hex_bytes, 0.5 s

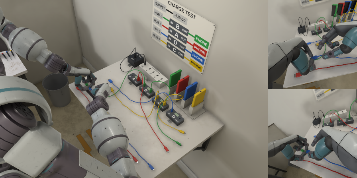R -226 1005 944, -59 55 59, 73 6 68, 14, tips 22 33 154, 23 82 155, 8 55 93. L -267 1041 986, 23 94 -25, -73 0 -69, 1, tips 24 -44 133, 27 -74 135, 8 -55 80. Base. Camera 1882, 0 73 69, 100 0 0

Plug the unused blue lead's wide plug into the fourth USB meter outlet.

7D37CE95C65C702806E05800800800800800800800800800800800800800800800FEE800800800800800800800800800800800800
